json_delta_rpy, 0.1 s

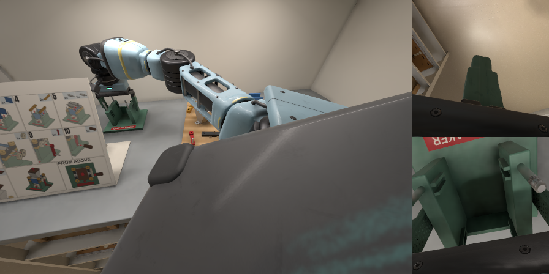R 623 -514 64, 0 0 -100, 92 39 0, 110. L 374 362 248, 0 0 -100, 26 97 0, 0. Base. Head -77 43. Camera 148 -81 390, 16 -71 -68, -98 -22 0

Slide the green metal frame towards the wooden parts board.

{"right": {"position": {"x": -0.1, "y": 0.1, "z": -0.4}, "grip": 0.64}}
